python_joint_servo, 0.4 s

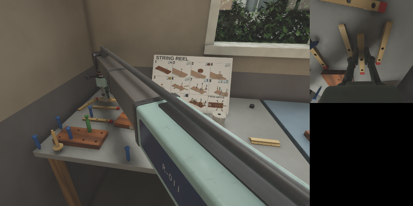R joints 55 88 242 246 0 -88 -52, 590 -779 45, 0 0 -100, -5 -100 0, 15. Torso joints 558. Base. Camera 192 23 494, 13 -86 -49, -99 -15 0
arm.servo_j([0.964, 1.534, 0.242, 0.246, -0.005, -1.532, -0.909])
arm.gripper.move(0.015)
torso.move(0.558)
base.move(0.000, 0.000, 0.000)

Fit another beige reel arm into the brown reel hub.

arm.servo_j([1.031, 1.562, 0.212, 0.215, -0.003, -1.562, -0.165])
arm.gripper.move(0.008)
